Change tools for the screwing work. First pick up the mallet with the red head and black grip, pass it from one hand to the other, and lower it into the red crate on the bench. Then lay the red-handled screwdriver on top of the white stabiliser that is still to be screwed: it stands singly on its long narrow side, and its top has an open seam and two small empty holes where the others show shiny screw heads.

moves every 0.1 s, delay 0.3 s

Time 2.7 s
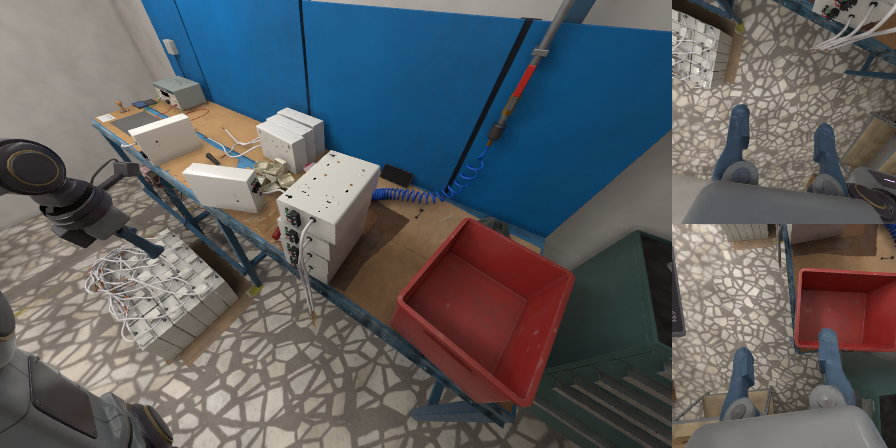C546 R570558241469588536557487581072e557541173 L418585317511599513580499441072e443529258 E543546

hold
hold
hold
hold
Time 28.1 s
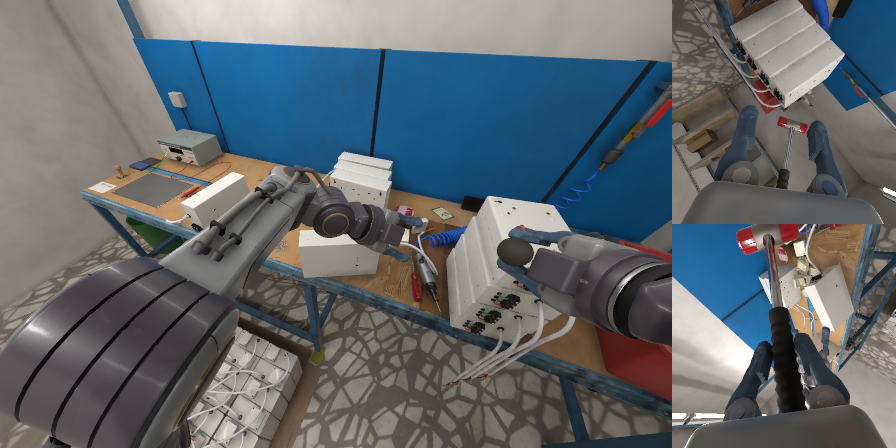C543 R555556296495552585474582449024e532541199 L533580321582554519535427559056e471536258 E550543

B536429544
B535429544
B535430543
B534431542
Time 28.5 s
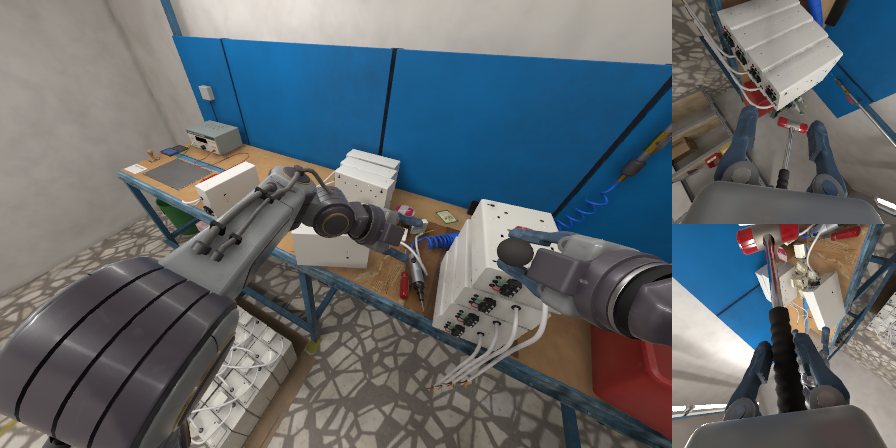C543 R555556296495552585474582449024e532541199 L533580321582554519535427559056e471536258 E550543

B534433542
B533434541
B532436540
B531438538
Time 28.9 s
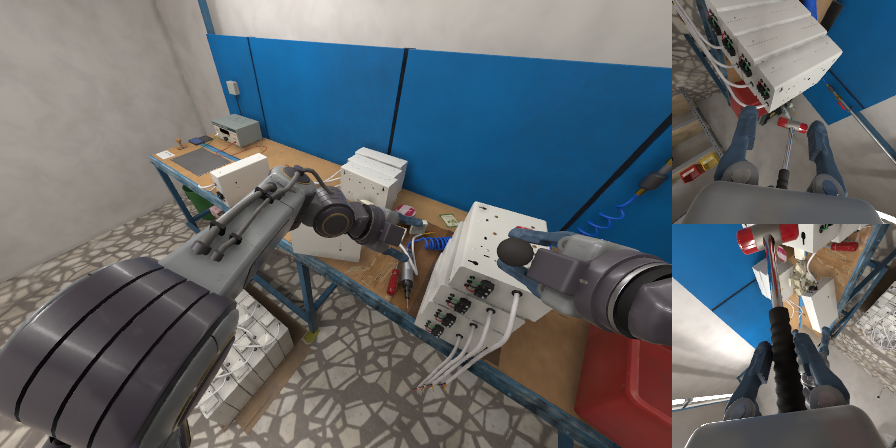C543 R555556296495552585474582449024e532541199 L533580321582554519535427559056e471536258 E550543

B530440537
B529442535
B527444534
B526447533
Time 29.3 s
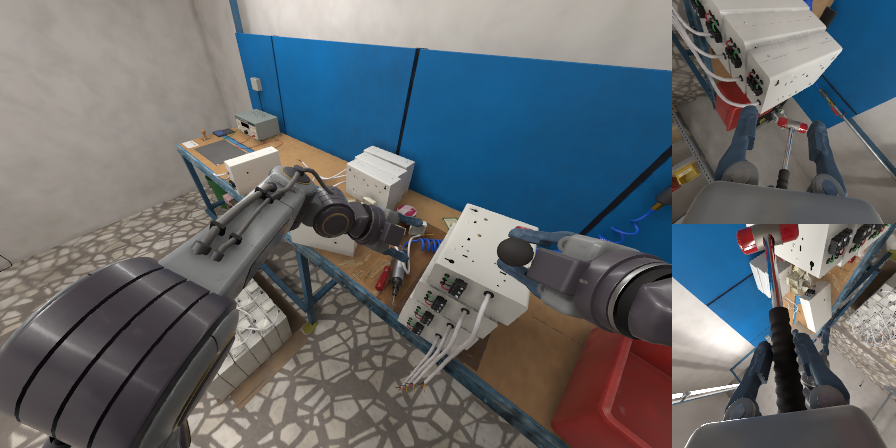C543 R555556296495552585474582449024e531541199 L533580321582554519535427559056e470536258 E550543

B524450531
B523453529
B522455527
B520458526
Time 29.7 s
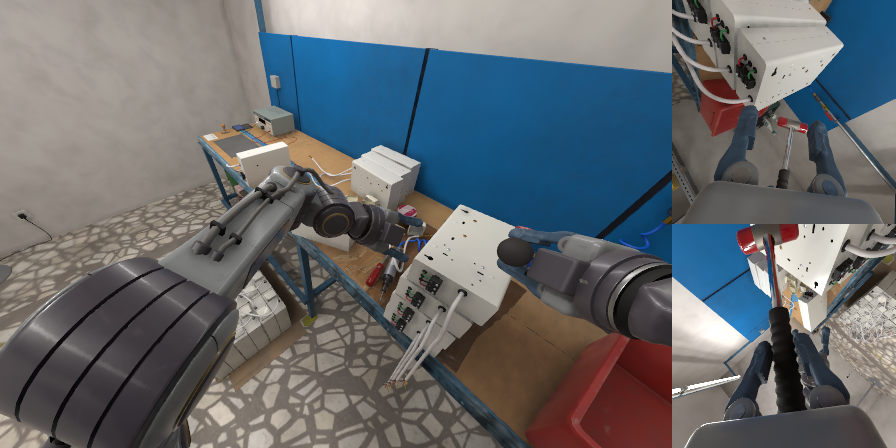C543 R555556296495552585474582449024e531541199 L533580321582554519535427559056e470536258 E550543

B518462523
B517465521
B515469519
B513472517
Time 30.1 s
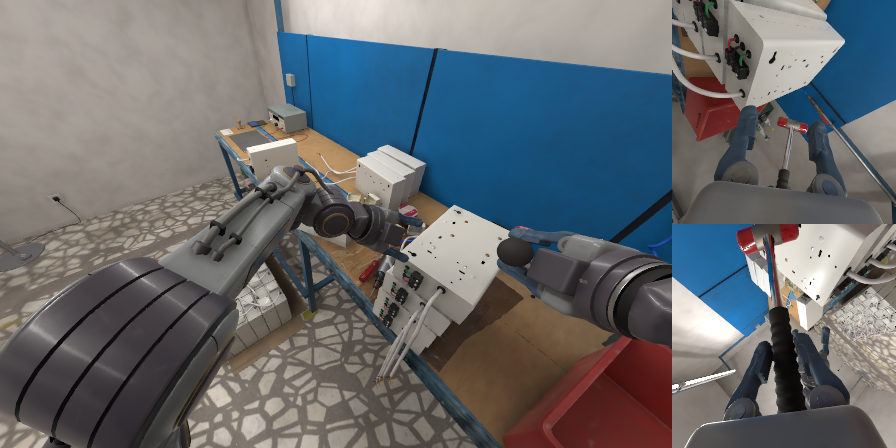C543 R555556296495552585474582449024e530541199 L533579321582554519535427559056e469536259 E550543

B511476515
B510479513
B508483511
B506487508
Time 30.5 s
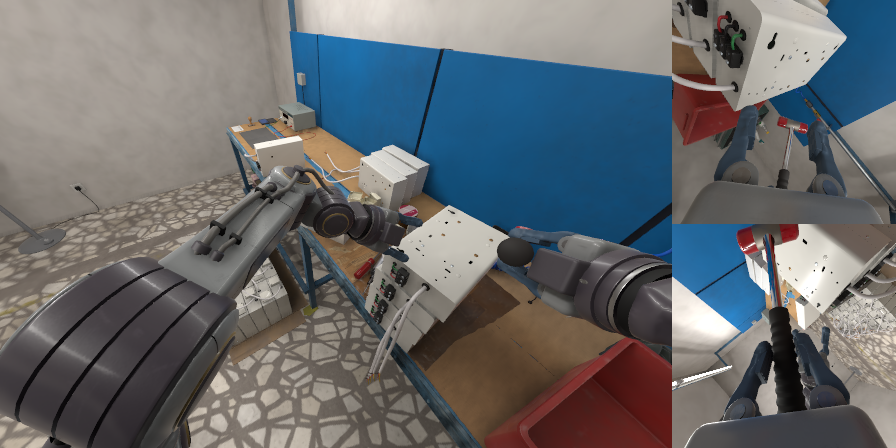C543 R555556296495552585474582449024e529541199 L533580321582554519535427559056e469536259 E550543

B504491505
B503494503
hold
hold
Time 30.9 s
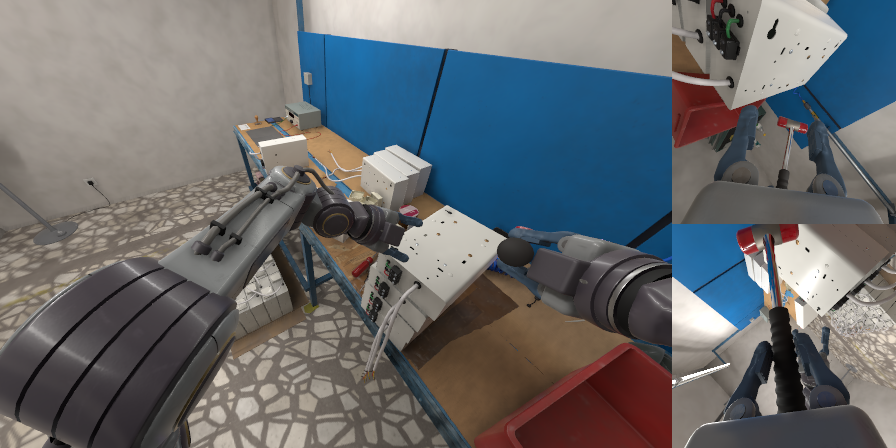C543 R555556296495552585474582449024e528541199 L533580321582555519535427559056e468536259 E550543

hold
hold
hold
E495500
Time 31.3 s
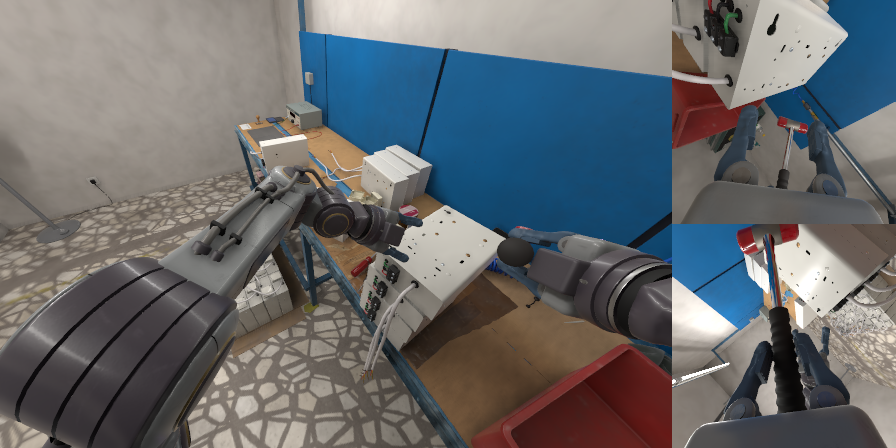C543 R555556296495552585474582449024e528541199 L533580321582555519535427559056e468536259 E550543

E478502
E449504
E414508
E382510
